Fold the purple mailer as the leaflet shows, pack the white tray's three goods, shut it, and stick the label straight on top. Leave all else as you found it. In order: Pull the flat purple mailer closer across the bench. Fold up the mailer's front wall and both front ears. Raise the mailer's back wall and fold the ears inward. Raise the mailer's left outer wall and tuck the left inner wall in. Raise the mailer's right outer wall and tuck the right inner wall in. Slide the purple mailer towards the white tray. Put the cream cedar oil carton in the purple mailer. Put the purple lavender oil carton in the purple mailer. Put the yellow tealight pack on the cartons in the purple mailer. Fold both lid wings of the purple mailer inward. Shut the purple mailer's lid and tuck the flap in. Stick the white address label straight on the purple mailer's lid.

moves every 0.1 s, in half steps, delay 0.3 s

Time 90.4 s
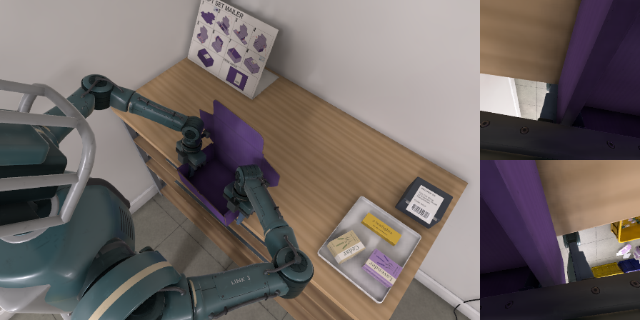C557 R491738348479596480571501429031e523669289 L447740392480596480569499428009e389660416

R494492508
R495490507
R498492504
hold
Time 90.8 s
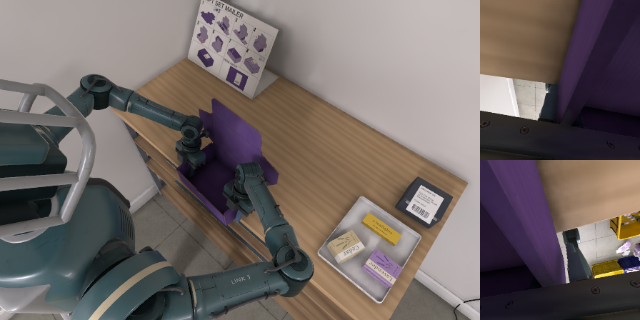C557 R490736349478595479570500429012e522669291 L447740392482596479569497428009e389660416

hold
R504500499501500504510
R509504495501500504508
R512506489
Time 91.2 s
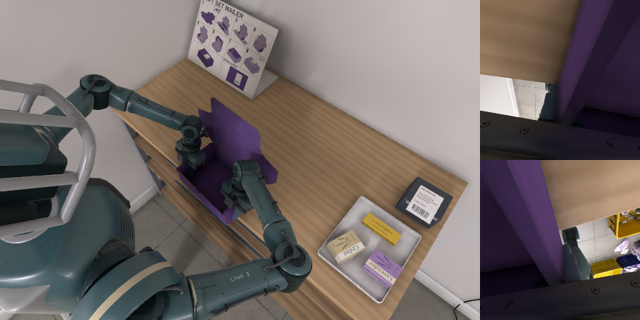C557 R489735349479595478570498428010e522668292 L447740392482596478569497428009e388660416

R512510489
R510518491
R510528491
R509530492e499504499
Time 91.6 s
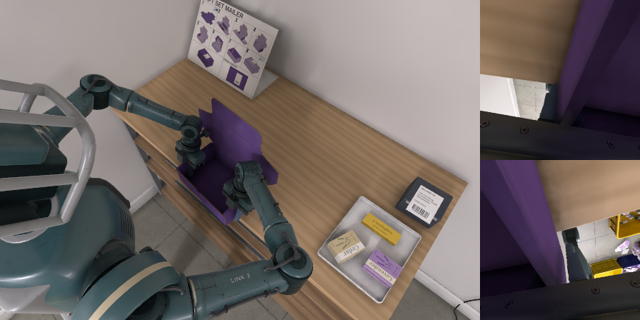C557 R490736349478595479570500428020e523669290 L446740393481596479569498428009e389660416

R509528492499498499507
R510526491
R509528489
R508532488
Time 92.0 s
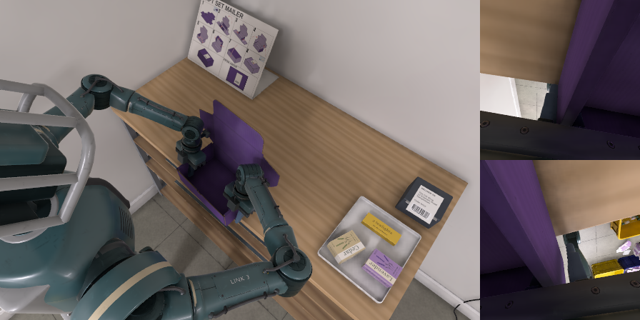C557 R491739349478596480570501429021e522669290 L446741393480596480569500428009e390660416

R506536486
hold
hold
hold
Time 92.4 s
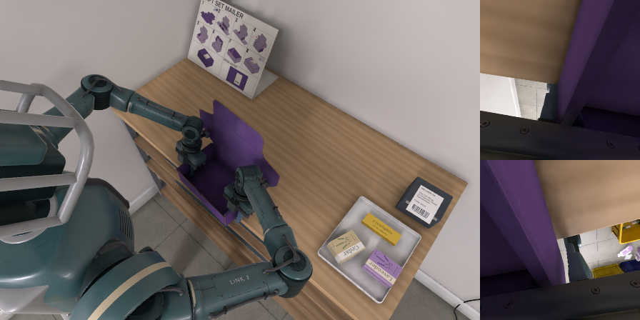C557 R491740349480596483570502429021e523669289 L446741393480596480569500428009e390660416

R501512486 L491512505
R499496490488500508490 L494508503
R493494495 L496504501
R491496502 L497500500
